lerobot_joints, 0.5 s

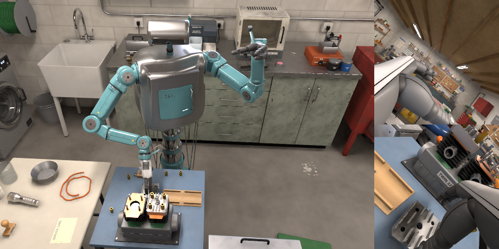R joints 23 49 -59 116 4 -75 83, 394 -248 840, -1 1 -100, 95 -31 -1, 96, tips 15 -12 123, 21 106 124, 4 107 125. L joints 75 22 -4 108 56 -69 85, 512 152 1552, 27 -96 5, -92 -28 -27, 96, tips 15 12 123, 21 -106 124, 4 -106 125. Torso joints 393. Base. Camera 1383 -418 2015, -73 28 -62, 36 93 0
{"right_j1.pos": 23.0, "right_j2.pos": 49.1, "right_j3.pos": -59.2, "right_j4.pos": 115.8, "right_j5.pos": 4.4, "right_j6.pos": -74.9, "right_j7.pos": 83.0, "right_grip.pos": 100, "right_thumb_x.pos": 15.3, "right_thumb_y.pos": -11.8, "right_thumb_z.pos": 122.6, "right_index_x.pos": 21.3, "right_index_y.pos": 105.7, "right_index_z.pos": 123.9, "right_middle_x.pos": 3.9, "right_middle_y.pos": 106.5, "right_middle_z.pos": 125.5, "left_j1.pos": 74.6, "left_j2.pos": 22.0, "left_j3.pos": -4.5, "left_j4.pos": 107.6, "left_j5.pos": 55.7, "left_j6.pos": -68.5, "left_j7.pos": 85.4, "left_grip.pos": 100, "left_thumb_x.pos": 15.1, "left_thumb_y.pos": 11.9, "left_thumb_z.pos": 123.1, "left_index_x.pos": 21.2, "left_index_y.pos": -105.6, "left_index_z.pos": 124.3, "left_middle_x.pos": 4.1, "left_middle_y.pos": -106.1, "left_middle_z.pos": 125.3, "t1.pos": 393.2, "forward.pos": 0.0, "left.pos": 0.0, "turn_left.pos": 0.0}

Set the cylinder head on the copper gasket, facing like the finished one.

{"right_j1.pos": 22.0, "right_j2.pos": 47.8, "right_j3.pos": -59.3, "right_j4.pos": 114.0, "right_j5.pos": 2.2, "right_j6.pos": -74.6, "right_j7.pos": 84.6, "right_grip.pos": 100, "right_thumb_x.pos": 15.4, "right_thumb_y.pos": -12.0, "right_thumb_z.pos": 122.5, "right_index_x.pos": 21.3, "right_index_y.pos": 106.1, "right_index_z.pos": 124.8, "right_middle_x.pos": 4.0, "right_middle_y.pos": 106.5, "right_middle_z.pos": 125.8, "left_j1.pos": 74.5, "left_j2.pos": 22.0, "left_j3.pos": -4.5, "left_j4.pos": 107.7, "left_j5.pos": 55.7, "left_j6.pos": -68.5, "left_j7.pos": 85.4, "left_grip.pos": 100, "left_thumb_x.pos": 15.1, "left_thumb_y.pos": 11.9, "left_thumb_z.pos": 123.1, "left_index_x.pos": 21.2, "left_index_y.pos": -105.6, "left_index_z.pos": 124.3, "left_middle_x.pos": 4.1, "left_middle_y.pos": -106.1, "left_middle_z.pos": 125.3, "t1.pos": 393.2, "forward.pos": -0.1, "left.pos": 0.1, "turn_left.pos": 0.0}
